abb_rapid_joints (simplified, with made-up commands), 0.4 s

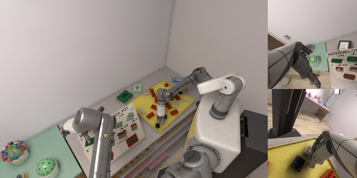R joints 11 70 -42 136 84 -60 -54, 335 -249 823, 0 0 -100, -26 96 0, 13, tips 16 30 122, 18 71 123, 7 47 74, -11 43 65. L joints 62 70 -29 124 71 -98 59, 607 296 1238, 0 0 -100, -100 0 0, 104, tips 9 10 133, 25 -112 135, 6 -113 135, -11 -113 131. Torso joints 762. Base. Camera 198 563 1913, 31 -67 -68, -91 -41 -1
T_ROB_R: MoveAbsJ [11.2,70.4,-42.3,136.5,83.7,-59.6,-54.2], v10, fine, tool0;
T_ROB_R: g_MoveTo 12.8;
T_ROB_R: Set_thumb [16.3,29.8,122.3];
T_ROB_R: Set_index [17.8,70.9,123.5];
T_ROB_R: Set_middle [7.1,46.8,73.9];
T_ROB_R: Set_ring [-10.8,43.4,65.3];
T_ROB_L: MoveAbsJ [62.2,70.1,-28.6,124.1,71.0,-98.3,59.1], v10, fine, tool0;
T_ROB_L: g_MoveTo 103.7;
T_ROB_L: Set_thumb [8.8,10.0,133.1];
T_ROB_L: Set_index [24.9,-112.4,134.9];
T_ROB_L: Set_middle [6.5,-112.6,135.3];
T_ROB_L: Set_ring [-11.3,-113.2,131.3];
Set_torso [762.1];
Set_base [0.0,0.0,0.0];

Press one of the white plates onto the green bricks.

T_ROB_R: MoveAbsJ [11.8,73.4,-37.3,137.5,85.1,-56.6,-44.0], v150, fine, tool0;
T_ROB_R: g_MoveTo 0.0;
T_ROB_R: Set_thumb [17.3,40.9,119.2];
T_ROB_R: Set_index [19.8,60.9,119.5];
T_ROB_R: Set_middle [7.1,46.8,69.4];
T_ROB_R: Set_ring [-10.8,44.4,62.3];
Set_base [0.1,0.1,0.0];
